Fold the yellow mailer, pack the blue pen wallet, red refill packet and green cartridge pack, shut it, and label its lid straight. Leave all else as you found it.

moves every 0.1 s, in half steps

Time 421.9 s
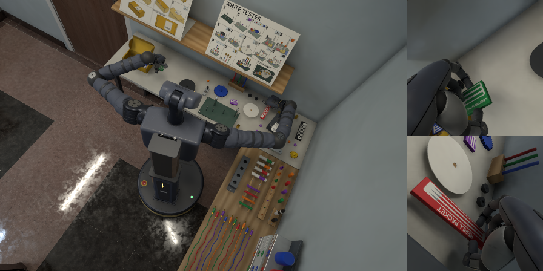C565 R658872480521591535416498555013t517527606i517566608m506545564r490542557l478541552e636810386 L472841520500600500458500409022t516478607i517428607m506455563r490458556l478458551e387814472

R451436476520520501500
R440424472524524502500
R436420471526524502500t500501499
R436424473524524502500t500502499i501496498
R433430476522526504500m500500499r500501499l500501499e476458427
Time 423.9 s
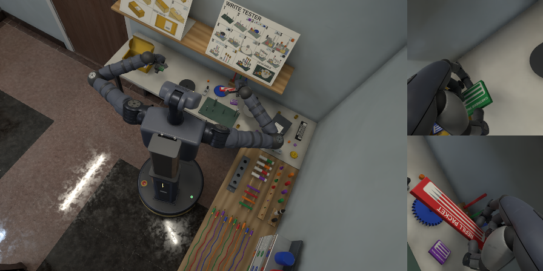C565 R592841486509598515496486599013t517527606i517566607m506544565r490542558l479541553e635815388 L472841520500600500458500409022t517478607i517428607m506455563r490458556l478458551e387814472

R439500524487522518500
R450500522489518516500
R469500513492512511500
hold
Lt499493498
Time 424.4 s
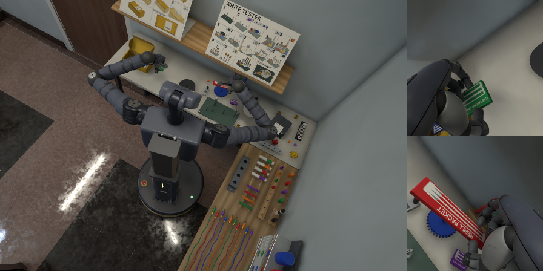C565 R582841489501600507509493599013t517527606i517566607m506544565r490542558l479541553e631822405 L472841520500600500458500409022t517478607i517428607m506455563r490458556l478458551e387814472

hold
R500500500
hold
B500500499
B499500496
B499500490
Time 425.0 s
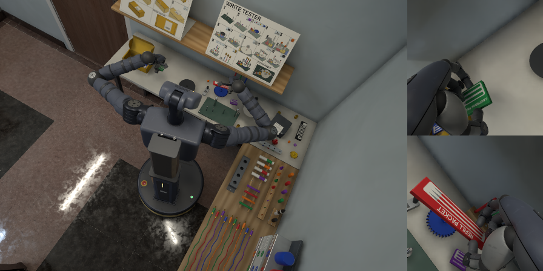C565 R583841489501600507509493599013t517527606i517566607m506544565r490542558l479541553e631822404 L472841520500600500457500410022t516478607i517428607m506455563r490458556l478458551e388814472

B498500483
B497500477
R502500498 B496500472
L502498498 B496500466
B495500461
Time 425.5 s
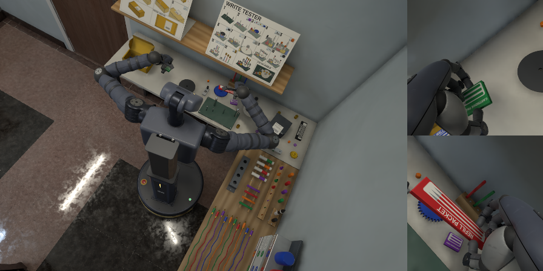C565 R591841480501600507517493598013t517527606i517566607m506544565r490542558l479541553e632822389 L482841520500600500450500413022t516478607i517428607m506455563r490458556l478458551e396814480

Rt499500500m500500501 L502500500 B495500456
B494500451
B493500446
R500500498t500503499i501496498 B492500441
B492501437
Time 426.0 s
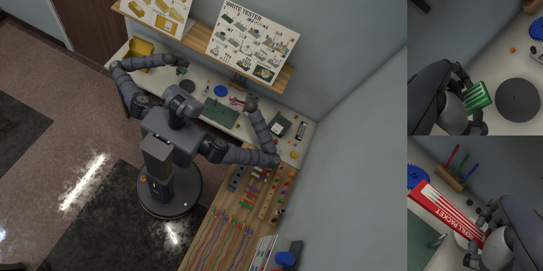C565 R607841454503600506537493593013t517527607i517566607m506544566r490542558l479541553e629822359 L510841516500600500433500426022t516478607i517428607m506455563r490458556l478458551e416814494

R500498498 B492501433
B492501430
B491501428
B490501425
L500498498 B490501422
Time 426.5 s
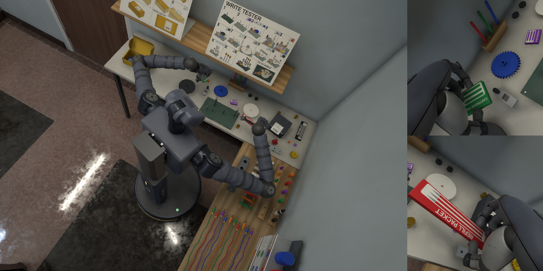C565 R621841416504600505561493579013t517527607i518566607m506544566r490542558l479541553e615822319 L544841502500600500415500447022t516478607i517428607m506455563r490458556l478458551e447814507

R498500498 B490501420
B490501418
B490501417
B490501416
B489501416
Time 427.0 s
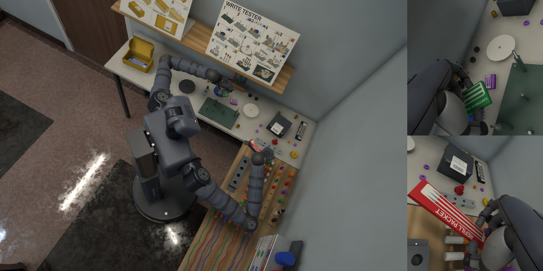C565 R622841370506600504583493556013t517527607i518566607m506544566r490542558l479541553e587822279 L577841475500600500403500476022t516478607i517428607m506455563r490458556l478458551e486815511

B489501417
B490501417
B490501418
B490501419
B490501421
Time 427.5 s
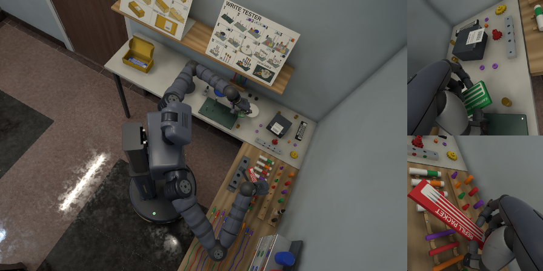C565 R609841325507600502596493527013t517527607i518566607m506544566r490542558l479541553e547822250 L599841439500600500400500508022t516478607i517428607m506455563r490458556l478458551e525815501

B491501423
B491501426
B491501429
B491501432
B492501436
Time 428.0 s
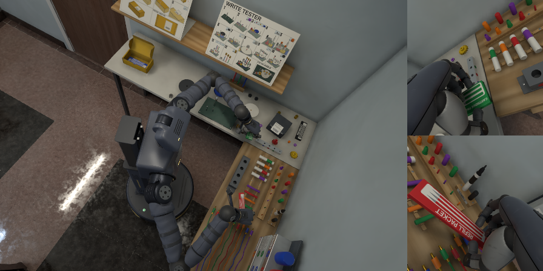C565 R586841290507600500600493499013t517527607i518566607m506544566r490542558l479541553e505822236 L608841403500600500406500535022t516478607i517428607m506455563r490458556l478458551e554815484

B493501440
B493501444
B494501449
L500500502 B495501454
R502498502 B495501459
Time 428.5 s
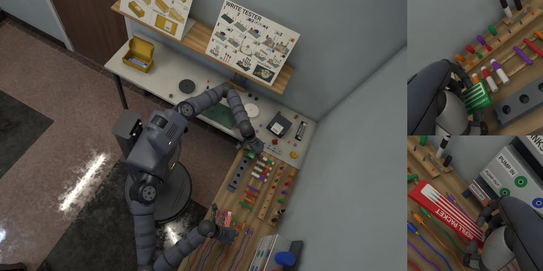C565 R563841270507600499597493478013t517527607i518566607m506544566r490542558l479541553e473822233 L609841376500600500416500554022t516478607i517428607m506455563r490458556l478458551e573815465

B495501464
L500500502 B496501470
B497501475
B498501481
R502500500 B499501487
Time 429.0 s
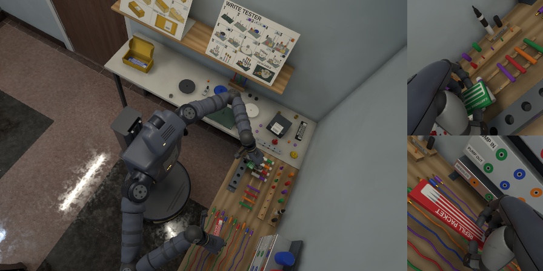C565 R551841262507600498595493468013t517527607i518566607m506544566r490542558l479541553e456822235 L606841362500600500422500562022t516478607i517428607m506455563r490458556l478458551e580814455

L500500502 B500501492
R502500502 B498501497
B492501499
B483501501
B474501503
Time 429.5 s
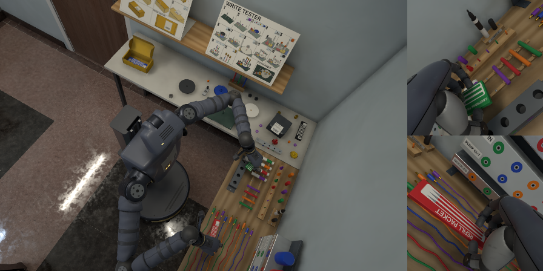C565 R545841261506600498593494465013t517527607i518566607m506544566r490542558l479541553e450822237 L603841360500600500424500565022t516478607i517428607m506455563r490458556l478458551e579814454

L495496503 B465500507
B457500509
B450500508
B444499506
B439499506
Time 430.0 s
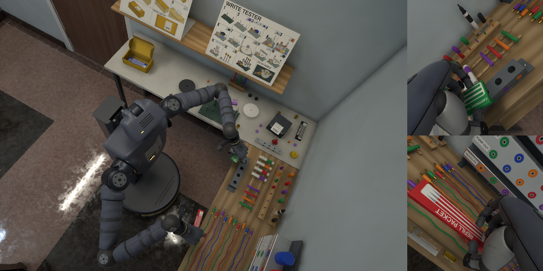C565 R524841274506600498594493465013t517527607i518566607m506544566r490542558l479541553e429822250 L582841373500600500424500565022t516478607i517428607m506455563r490458556l478458551e558814467

B435499505
Rt501503499i500496499 Lt502493498 B433499504
B432499504
B433498503
B434498502
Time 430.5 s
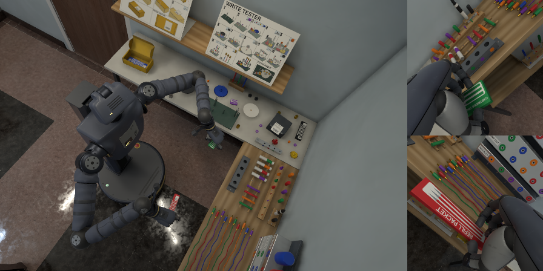C565 R492841293507600498594493466013t517527607i517566607m506544566r490542558l479541553e398822268 L550841393500600500423500564022t517478607i517428607m506455563r490458556l478458551e525814486

B437499499
B442499497
B447499499
B454499499
B461499498
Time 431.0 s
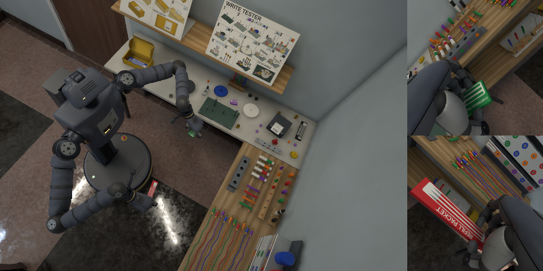C565 R465841309507600498594493466013t517527607i517566607m506544566r490542558l479541553e372822284 L523841409501600500423500564022t517478607i517428607m506455563r490458556l478458551e498814502

B470499498
B478499498
B488499498
hold
Lt499493498 B500499504
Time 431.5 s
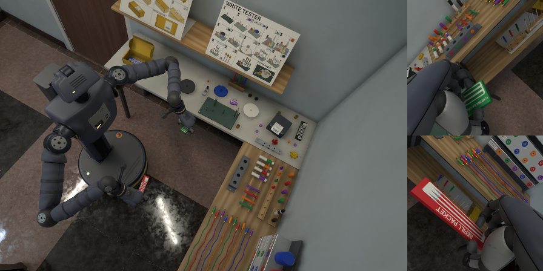C565 R456841314507600497594493466013t517527607i517566607m506544566r490542558l479541553e362822289 L514841413501600500423501564022t517478607i517428607m506455563r490458556l478458551e490814507

B500499511
B500499519
B500499525
B500499532
R502500500 L502500502 B500499537
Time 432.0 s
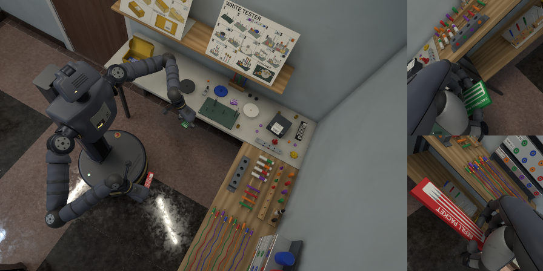C565 R463841319507600498596493472013t517527607i517566607m506544566r490542558l479541553e372822288 L515841422500600500420500559022t516478607i517428607m506455563r490458556l478458551e483814515

R502500500 L500500502 B500499542
B500499547
R500500502 B500499553
L500500502 B500499558
B501499562
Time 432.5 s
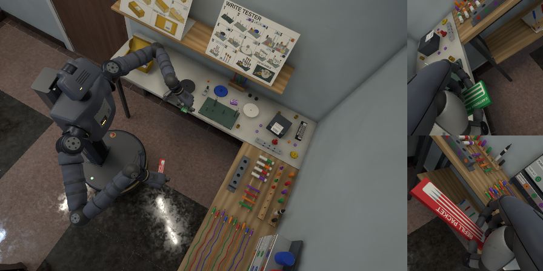C565 R483841339507600500599493492013t517527607i517566607m506544566r490542558l479541553e399822290 L512841450500600500409500542022t516478607i517428607m506455563r490458556l478458551e464814534

B501499566
B500499570
R500498502 B500499574
B501499576
B501499578
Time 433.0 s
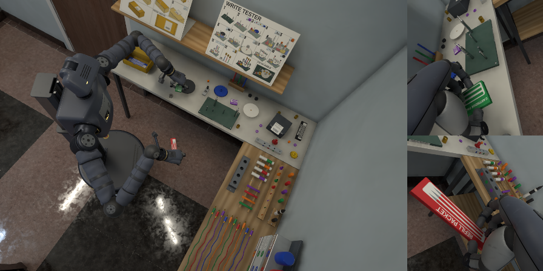C565 R502841371507600501598493519013t517527607i517566607m506544566r490542558l479541553e435822301 L501841486500600500401500516022t516478607i517428607m506455563r490458556l478458551e431814554

B500499580
R500500500 B500499582
L498498502 B501499583
B501499584
B501499584
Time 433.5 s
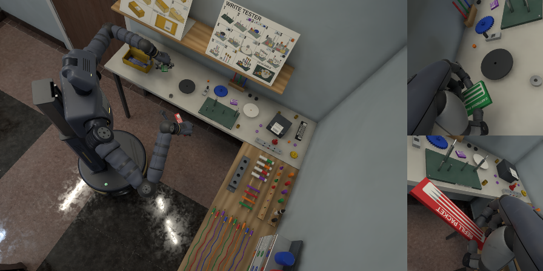C565 R513841414506600503587493549013t517527607i517566607m506544566r490542558l479541553e470822326 L475841522500600500401500484022t516478607i517428607m506455563r490458556l478458551e388814565

B501499583
B501499582
B501498581
B501498579
B501498576
